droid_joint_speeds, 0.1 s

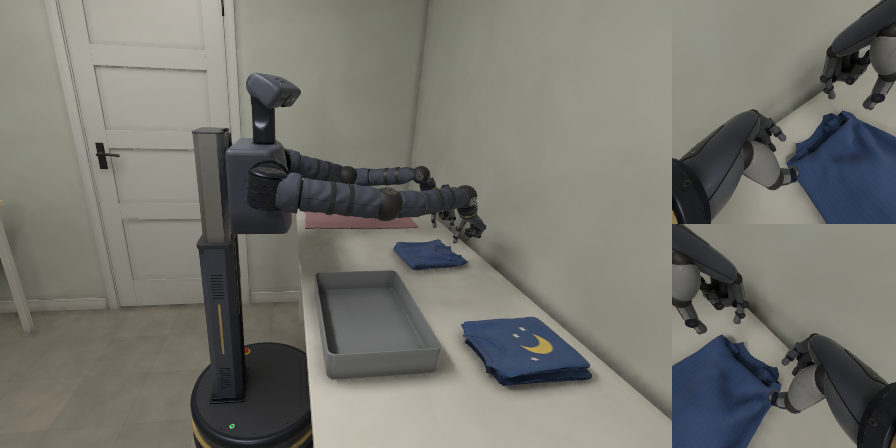R joints 82 5 -77 30 88 -54 3, 755 -26 108, -12 21 -97, 92 39 -3, 28, tips 15 17 125, 15 76 125, 7 44 74, -10 40 66, -22 39 60. L joints 72 20 -58 55 61 -62 24, 740 117 106, -7 -23 -97, -99 16 3, 28, tips 15 -17 124, 15 -77 125, 6 -43 74, -10 -40 66, -22 -39 60. Torso joints 643. Base. Camera 134 -1159 592, 12 93 -35, 99 -12 4

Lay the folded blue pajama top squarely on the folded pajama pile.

[-0.04, 0.28, -0.09, 0.61, -0.15, 0.02, 0.41, 0.71, 0.000, 0.000, 0.000, 0.000, 0.000, 0.000, 0.000, 0.000, 0.000, 0.000, 0.000, 0.000, 0.000, 0.000, 0.000, -0.08, 0.15, 0.00, 0.33, -0.05, -0.07, 0.17, 0.71, 0.000, 0.000, 0.000, 0.000, 0.000, 0.000, 0.000, 0.000, 0.000, 0.000, 0.000, 0.000, 0.000, 0.000, 0.000, 0.000, 0.034, 0.000, 0.00]
